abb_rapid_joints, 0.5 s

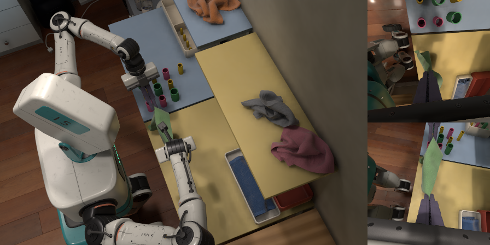R joints 124 33 -112 126 114 -47 -8, 337 4 199, 3 44 -90, 100 0 4, 2. L joints 129 80 -115 135 -65 73 -32, 322 207 200, 7 -41 -91, 99 10 4, 3. Torso joints 302. Base. Camera 267 -600 1515, 9 46 -88, 93 -35 -9
T_ROB_R: MoveAbsJ [124.4,32.7,-111.9,125.5,113.9,-46.9,-7.5], vmax, fine, tool0;
T_ROB_R: g_MoveTo 1.9;
T_ROB_L: MoveAbsJ [128.8,79.6,-115.1,134.8,-65.3,72.8,-31.8], vmax, fine, tool0;
T_ROB_L: g_MoveTo 2.7;
Set_torso [302.4];
Set_base [0.0,0.0,0.0];

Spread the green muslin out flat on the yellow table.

T_ROB_R: MoveAbsJ [124.3,28.5,-120.5,125.5,94.4,-37.3,1.1], vmax, fine, tool0;
T_ROB_R: g_MoveTo 0.0;
T_ROB_L: MoveAbsJ [123.4,81.6,-118.6,137.0,-79.8,62.7,-30.6], vmax, fine, tool0;
T_ROB_L: g_MoveTo 4.7;
Set_base [0.2,0.0,0.0];
